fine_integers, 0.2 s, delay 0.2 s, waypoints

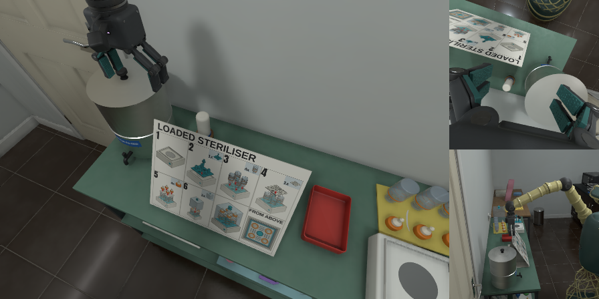R 800 28 389, -1 -1 -100, -13 99 -1, 112. Camera 537 -348 715, 49 28 -83, 49 -87 0
80021,2766,38868,1983,-31235,195,11190

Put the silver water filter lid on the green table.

84236,12283,37747,1634,-31340,45,11194
